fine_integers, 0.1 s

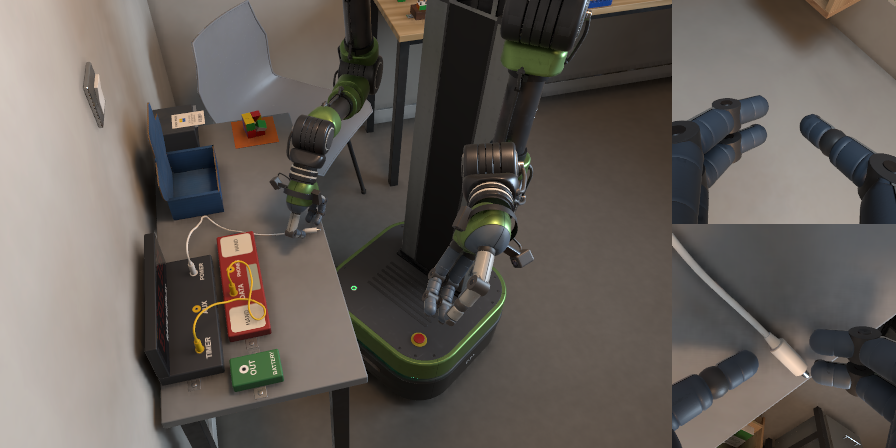R 368 -77 10, -2 6 -100, -96 -29 0, 33, tips 0 -25 130, 12 24 131, -12 25 131. L 543 406 363, 85 20 -49, 26 65 71, 23, tips 0 20 145, 12 -19 147, -12 -19 147. Base. Camera 929 609 979, -47 -49 -73, -71 70 -2
36776,-7675,953,-24940,18456,762,3252,0,-2525,12989,1151,2424,13061,-1152,2450,13072,54262,40593,36252,7671,20194,7073,2253,0,2018,14544,1151,-1944,14681,-1152,-1945,14681,0,0,0

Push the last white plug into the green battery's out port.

36784,-7593,-401,-24931,18448,752,3246,0,-2533,12983,1152,2438,13054,-1151,2416,13061,54266,40598,36250,7669,20192,7074,2252,0,2027,14525,1152,-1926,14612,-1151,-1926,14612,7,0,0
